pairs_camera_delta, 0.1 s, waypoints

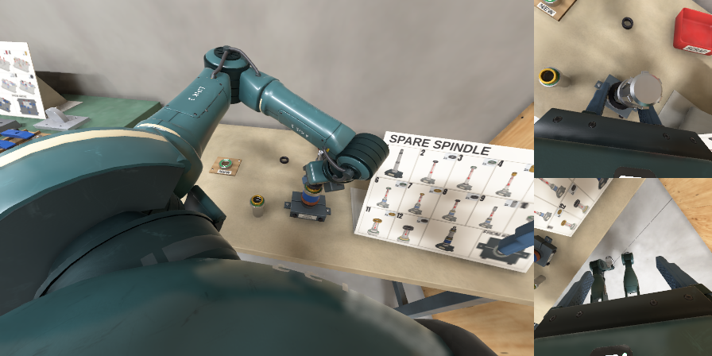R 365 120 206, 0 69 72, 69 52 -50, 110. L 135 2 498, -10 18 98, 98 -12 13, 47. Base. Head 46 46. Camera 506, 0 -69 -72

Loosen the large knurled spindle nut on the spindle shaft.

L: position x=+0 y=+0 z=+1 rotation rx=+0.0 ry=-10.3 rz=-11.4 grip=-10 | base forward=+0 left=+0 turn_left=+0.0 | head pan=-0.7 tilt=-0.3
